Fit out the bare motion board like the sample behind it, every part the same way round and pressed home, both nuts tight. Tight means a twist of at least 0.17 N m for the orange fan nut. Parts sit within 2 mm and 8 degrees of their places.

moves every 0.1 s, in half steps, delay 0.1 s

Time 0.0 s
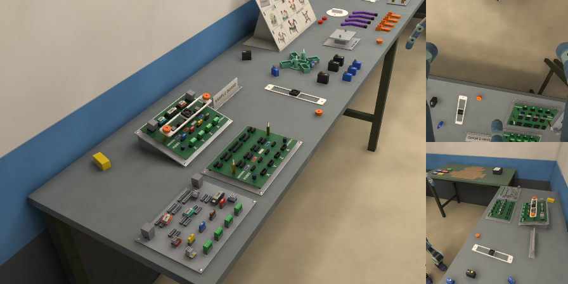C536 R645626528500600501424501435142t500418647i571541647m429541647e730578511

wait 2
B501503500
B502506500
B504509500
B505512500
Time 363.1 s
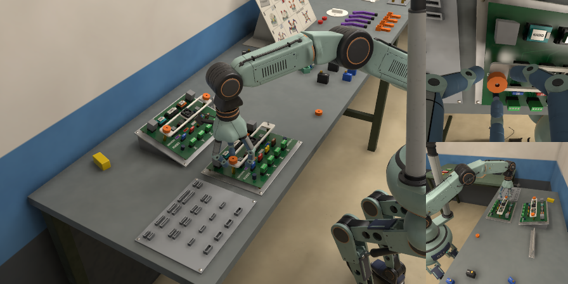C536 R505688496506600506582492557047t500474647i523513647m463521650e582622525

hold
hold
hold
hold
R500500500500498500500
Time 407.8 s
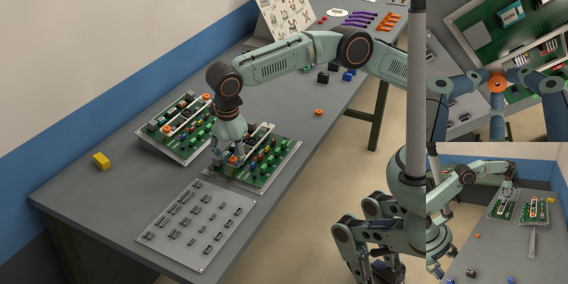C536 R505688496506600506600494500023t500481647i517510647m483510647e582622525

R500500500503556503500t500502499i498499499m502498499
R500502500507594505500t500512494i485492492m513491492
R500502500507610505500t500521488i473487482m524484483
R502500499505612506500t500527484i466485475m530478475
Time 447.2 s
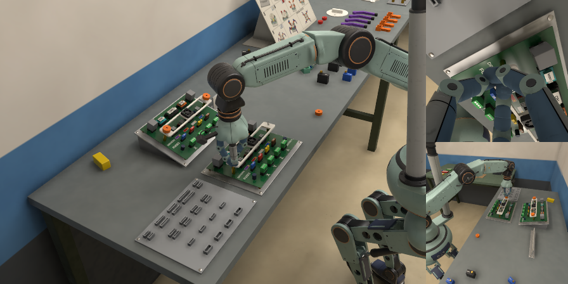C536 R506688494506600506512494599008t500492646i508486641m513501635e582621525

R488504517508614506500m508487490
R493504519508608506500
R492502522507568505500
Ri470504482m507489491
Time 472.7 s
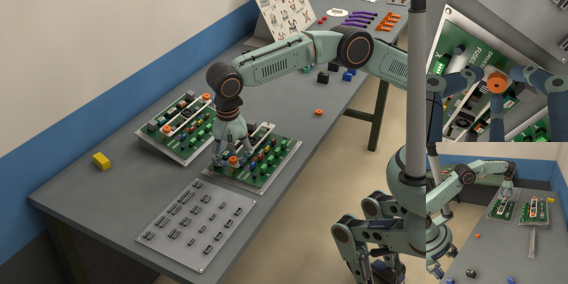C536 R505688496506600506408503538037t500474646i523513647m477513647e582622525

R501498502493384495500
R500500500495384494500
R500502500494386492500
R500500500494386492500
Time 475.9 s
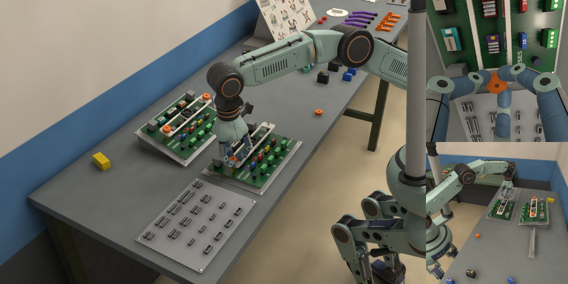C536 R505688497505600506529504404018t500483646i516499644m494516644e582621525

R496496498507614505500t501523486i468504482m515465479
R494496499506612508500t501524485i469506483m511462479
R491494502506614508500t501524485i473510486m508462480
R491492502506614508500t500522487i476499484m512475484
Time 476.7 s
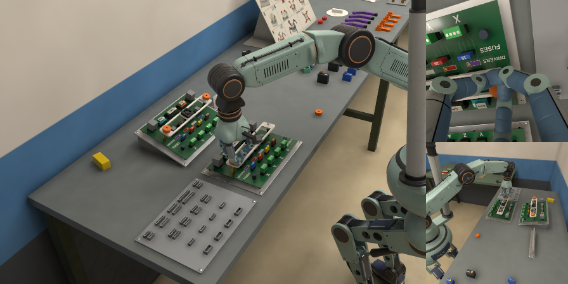C536 R506689496506600506401507486009t500489643i508489639m512503634e582621525

R487496506506616508500t500522488i472501484m505487493
R488500507506614508500t500523487i470501483m507487491
R488500505506614508500t500524486m508487491
R488502505506614508500t500525485i468500481m508487490
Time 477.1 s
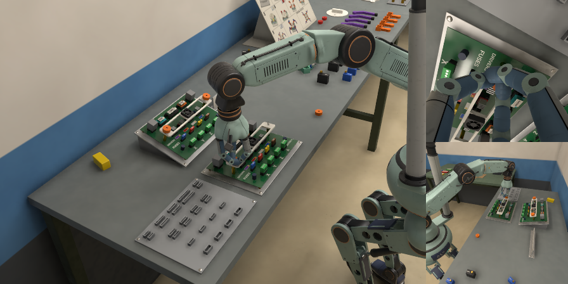C536 R506688496506600506419502558009t500490645i510487640m512502635e582621525

R485504504508616506500
R485504507508614506500t500525484m509486489
R488504510508616506500
R490504513509616508500t500499501i494515505m484501511
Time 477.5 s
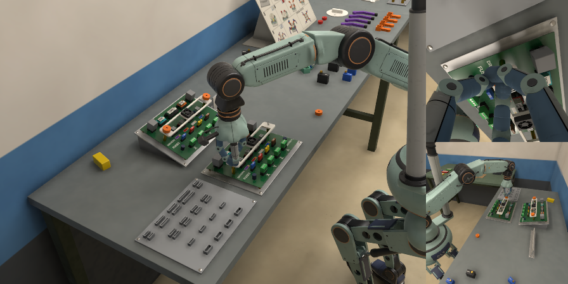C536 R506688495506600505501495600009t500491646i510487641m512501635e582621525

R492504515508616506500t500508496i487511499m492497505
R494506515508606506500t500517490i477505489m503491496
R497508515505568503500t500527482i468500478m513487486
Rm515488485
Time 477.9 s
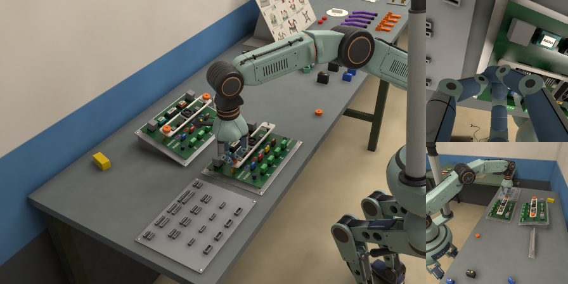C536 R505687494505600505575493566007t500489647i509487642m507499638e582621525

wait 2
Rt500524484i469500479m512489487
Rt500515490i476504487m503495495
Rt500497498i495515499m484506506
Rt500484501i511524505m470514510
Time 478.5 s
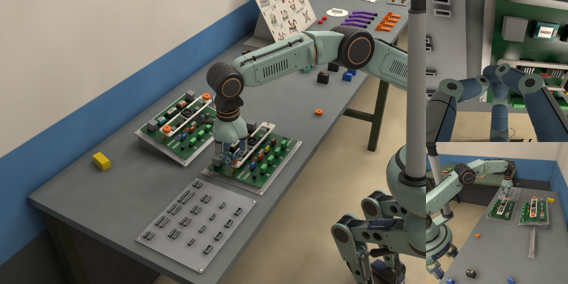C536 R504688494504600505582494557008t500491646i510485642m510499637e582621525

Rt500483501i513525505m469515510
Rt500486501i513523506m468515510
Rt500495500i511517504m472516508
Ri503507501m472516508
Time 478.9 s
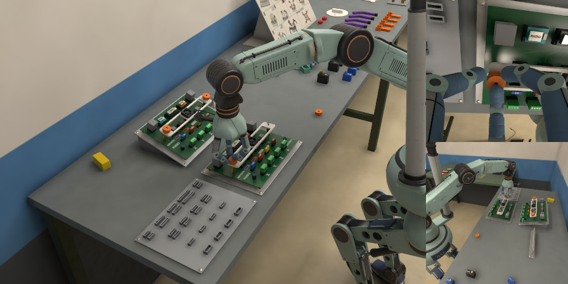C536 R504687497504600505582493557021t500474646i520507645m492504639e582621526

Rt500501500i500503500m472516508
Ri498500500m473515508
R500504500502500499500i499499500m500500501
R500500500m512494499
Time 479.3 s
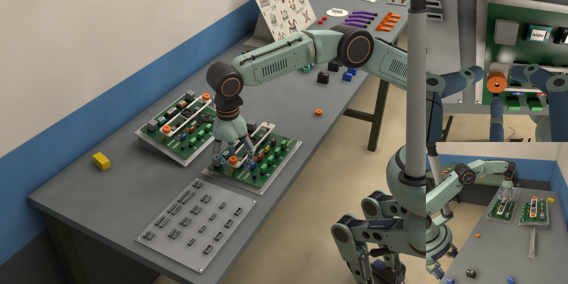C536 R505688496505600506582492557047t500473646i523514646m464520648e582621526

Rm515492498
hold
hold
hold
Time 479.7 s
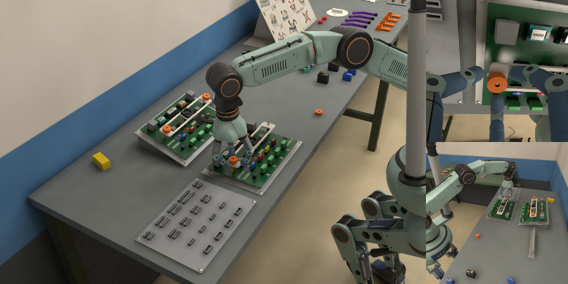C536 R505688496506600506582492557038t500473646i523513646m476514647e582622525

hold
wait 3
R500500500500498500500
hold
R500500500500494500500
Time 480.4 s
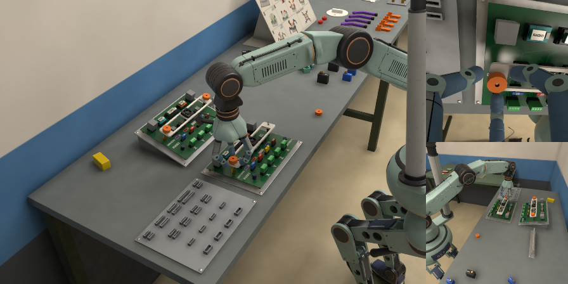C536 R505688496506600506581492557037t500473646i523513646m477513646e582622525

R500500500499484498500
R500500500496448498500
R500500500493408495500
R500498500493388495500
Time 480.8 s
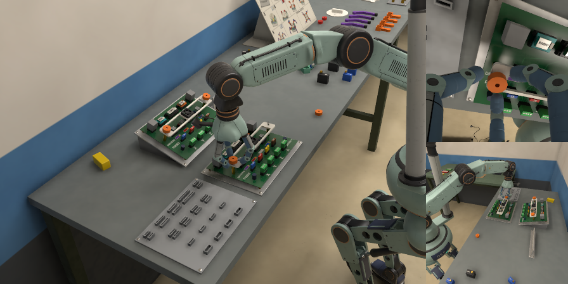C536 R505688496505600506562492578037t500473646i523513646m477513646e582621525

R500500500495386494500
R500500500495386494500
R500502500492384494500
R500500500492386494500
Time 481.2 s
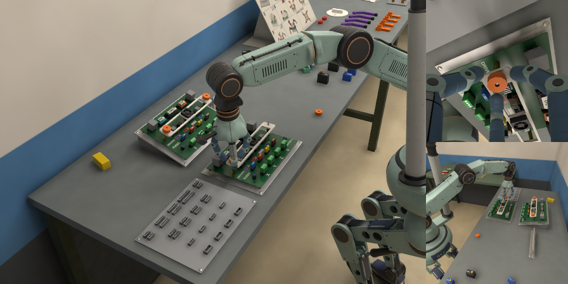C536 R505688496505600506480495598037t500473646i523513646m477513646e582622525

R500500500495386494500
R500500500495386494500
R500500500492386494500
R500500500492386494500
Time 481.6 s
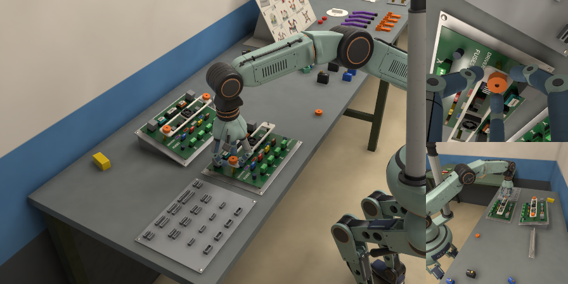C536 R505688496505600506412502548037t500473646i523513646m477513646e582622525

R500500500495386494500
R500500500495384494500
R500500500492386494500
R500500500492386494500
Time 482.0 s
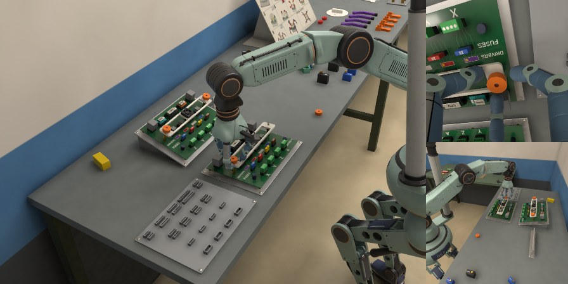C536 R505688496505600506407507465037t500473646i523513646m477513646e582621525

R500500500495386494500
R500500500495386494500
R500500500493386495500
R500500500493384495500
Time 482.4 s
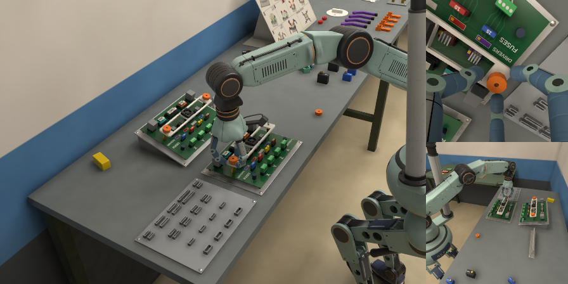C536 R505688496506600506467508406037t500473646i523513646m477513646e582622525

R500498500495386494500
R500500500494386492500
R500500500494386492500
R500500500493386495500
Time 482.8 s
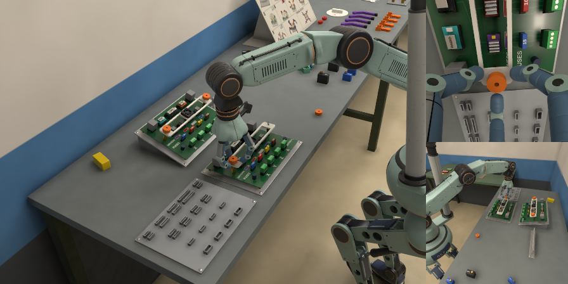C536 R505688496506600506550502414037t500473646i523513646m477513646e582622525

R500500500493386495500
R500500500493386495500
R500500500495394494500
R500500500496434495500
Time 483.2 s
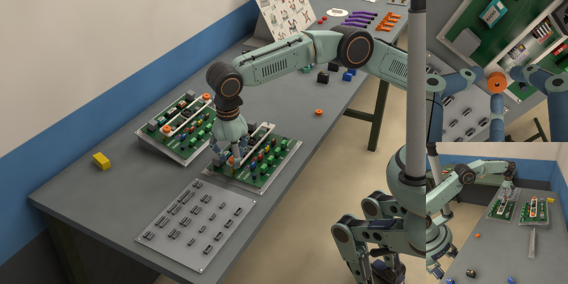C536 R505688496505600506598496481037t500473646i523513646m477513646e582621525

R500500500499476498500
hold
hold
Rt500504500i496498500m504498500
hold
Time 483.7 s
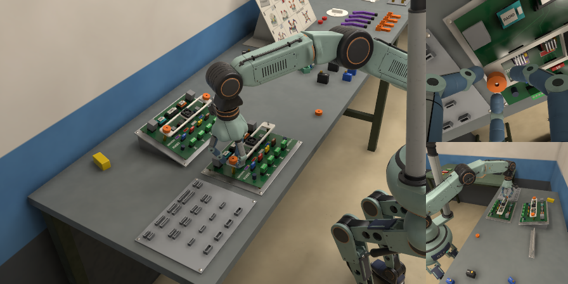C536 R505688496506600506600494501037t500473646i523513646m477513646e582622525

R500500500500502500500t500504500i496498500m504498500
R500500500500506500500t500504500i496498500m504498500
R500500500500510500500t500504500i496498500m504498500
R500500500501520502500t500504500i496498500m504497500
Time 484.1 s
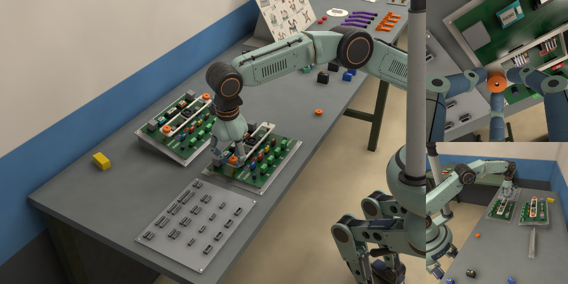C536 R505688496506600506600494499027t500478646i519511647m481511646e582622525

R500500500504558505500t500504500i496497500m504497500
R500500500505594506500t500501500i499499500m501499500
R500500500505610506500t500510495i487494493m512492493
R500500500507612505500t500519489i475488483m524484483
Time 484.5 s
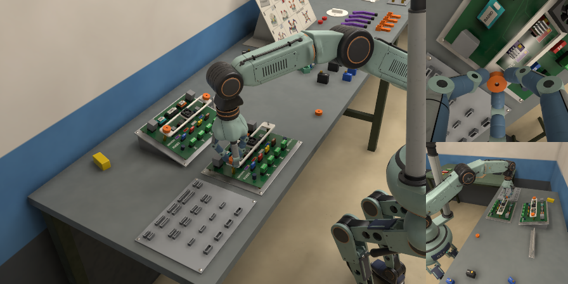C536 R505688496505600506591498459022t500481647i517508647m484511647e582621525

R500500500507614505500t500525485i468484476m530480476
R500500500505616506500i467488477m527478477
R500498500505616506500i466493478m523474478
R502496499507614505500i465498479m518470480
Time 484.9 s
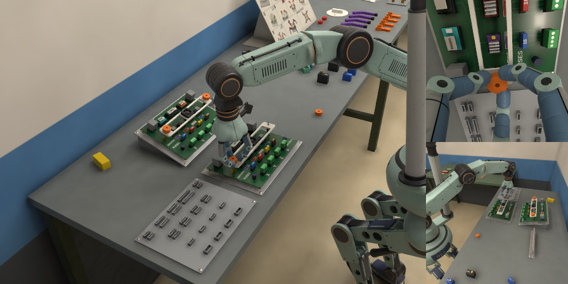C536 R504688497505600506529504404018t500484645i517499644m493516644e582621525

R497496497508614506500i467503482m515466480
R496496498508616506500t501523486i469505483m512464480
R493494501506616508500t501523486i472509486m510462480
R493494501506614508500t500522487i476500484m515474483
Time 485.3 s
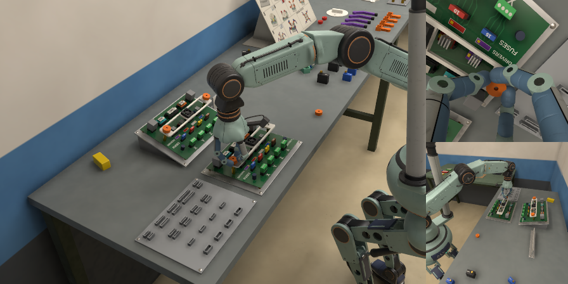C536 R506689496506600507447509416015t500485645i511492641m499518642e582621525

R491492502506614508500t500522488i477501486m513473484
R491490502505614509500
R490492500505616509500t500522488i477502486m502479493
R490494500506616508500t500522487i476501485m500484496
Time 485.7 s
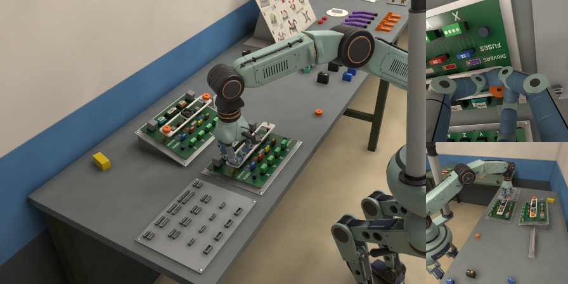C536 R506689496506600506401507486011t500488644i507490639m514508632e582621525

R488498502505614506500t500522487
R487498500506614508500t500523487i474501484m504487494
R487500503506616508500t500524486i473500483m506486492
R487502506506614508500i472500482m508486491
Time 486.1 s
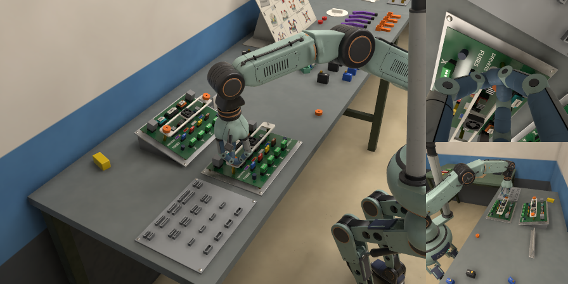C536 R506688496506600506425501566007t500490644i507489640m510503635e582621525

R486502509506614508500t500523486i472500482
R488502510508614506500
R489502512508614506500t500523485
R487502513508616506500
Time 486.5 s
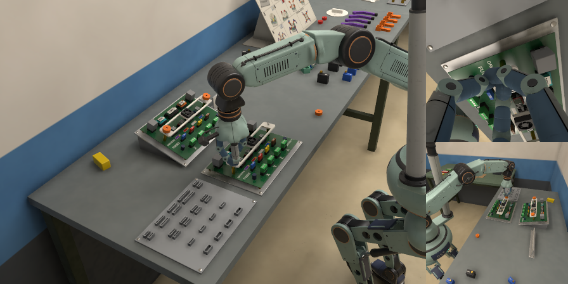C536 R506688494506600505500495600007t500492645i508487640m511502635e582621525

R487502516508616506500t500522485i471501482
R491502518508606506500
R494502521507568505500
hold
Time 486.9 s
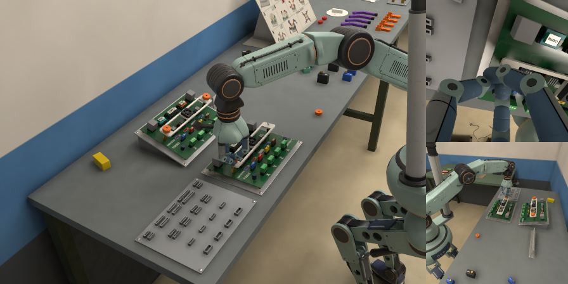C536 R505688493506600505574493567007t500494644i508486640m512501634e582622524

Rt500519487
hold
Ri472501482m507490492
Rt500510493i479505489m499495499
Rt500493500i497515500m481505508
Rt500481503i512523506m468512512
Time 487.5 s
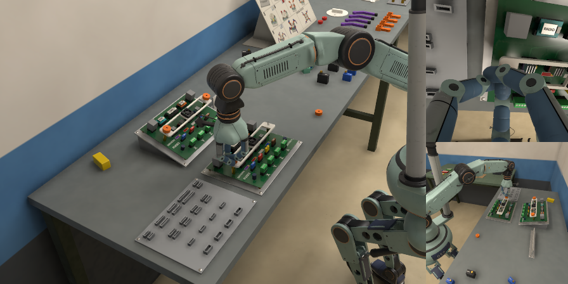C536 R505688493505600505581493558006t500495644i509486640m512501634e582622524

Rt500479503i514525506m467513512
Rt500483502i513525507m467514511
Rt500493501i512518505m472516509
Rt500499500i503508501m473517509
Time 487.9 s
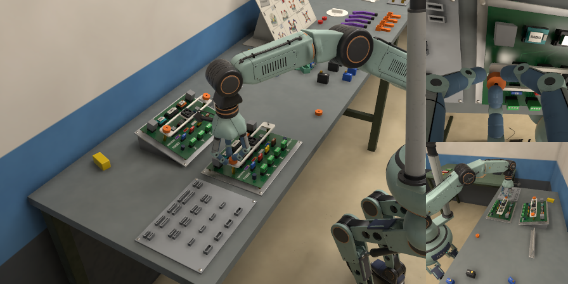C536 R504687497505600505582493557017t500477646i518503644m492502639e582621526

Ri500502500m473518509
Rm473517509
Rt500501500m492506503
Ri499499500m509495498
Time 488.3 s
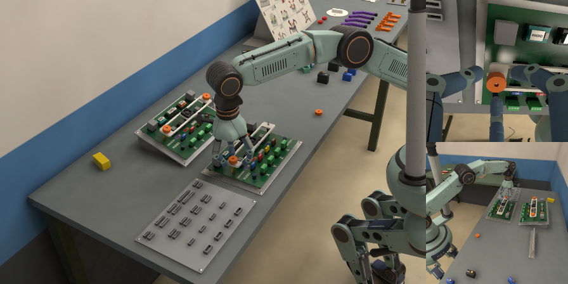C536 R505688497505600506582492557047t500473647i524514646m465520649e582621525

R500498500500500500500m514492497
Rm511494498
hold
hold
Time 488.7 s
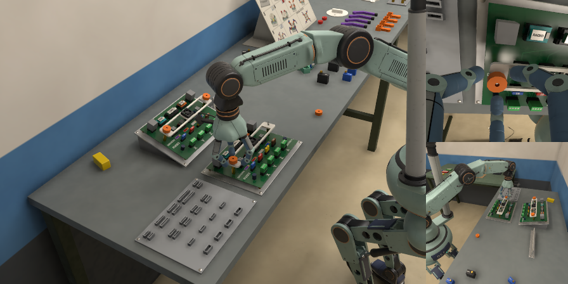C536 R505688496505600506582492557038t500474647i523513646m474515647e582621525

hold
Rm501499500
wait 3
R500500500500498500500
R500500500500494500500
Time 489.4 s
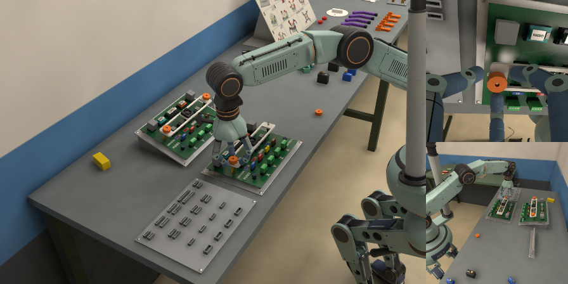C536 R505688496505600506581492558036t500474647i523513646m478513647e582621525

R500500500499484498500
R500500500497448497500
R500502500496408495500
R500500500493388495500
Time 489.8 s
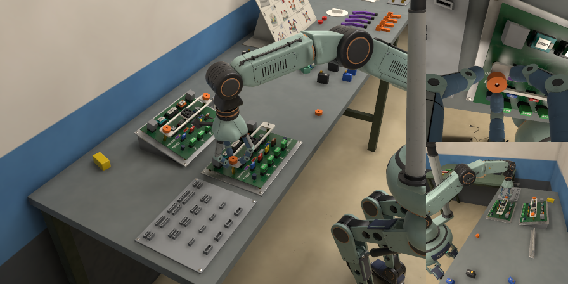C536 R505688496505600506562492578036t500474647i523513646m478513647e582622525

R500500500492386494500
R500500500494386492500
R500500500495386494500
R500500500493386495500
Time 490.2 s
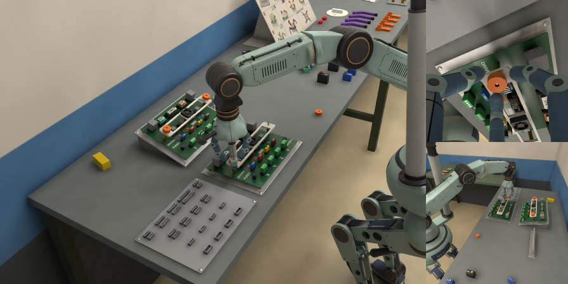C536 R505688496506600506480495598036t500474647i523513646m478513647e582622525

R500500500492386494500
R500500500494386492500
R500500500495386494500
R500500500493384495500
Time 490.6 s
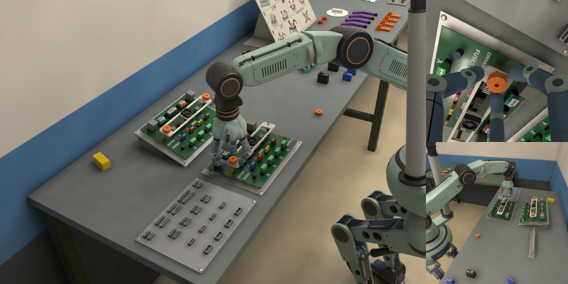C536 R505688496506600506413502548036t500474647i523513646m478513647e582622525

R500500500492386494500
R500500500494386492500
R500500500495386494500
R500500500493386495500
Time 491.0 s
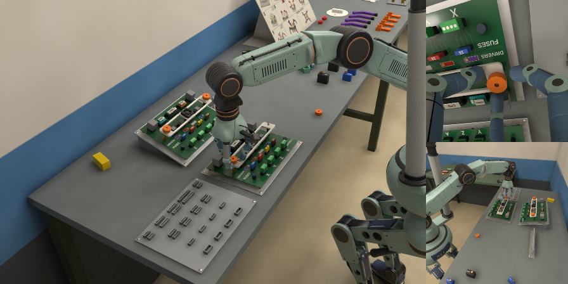C536 R505688496506600506407507465036t500474647i523513646m478513647e582622525

R500500500492386494500
R500500500495386494500
R500500500495384494500
R500500500495386494500
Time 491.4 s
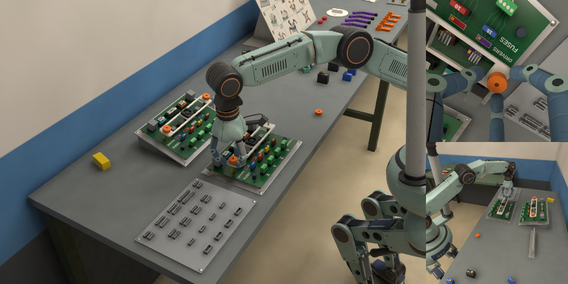C536 R505688496505600506467508406036t500474647i523513646m478513647e582622525

R500502500492386494500
R500500500492386494500
R500498500493386495500
R500500500493384495500
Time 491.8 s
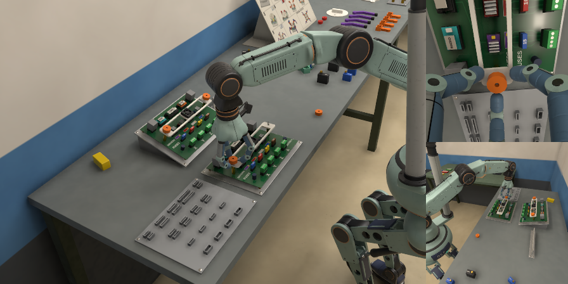C536 R505688496506600506550502414036t500474647i523513646m478513647e582622525

R500500500495386494500
R500500500495386494500
R500500500493394495500
R500500500495434497500
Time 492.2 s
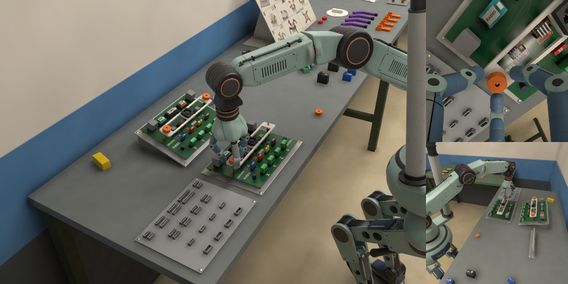C536 R505688496506600506598496482036t500474647i523513646m478513647e582622525

hold
R500500500500496500500
R500500500
hold
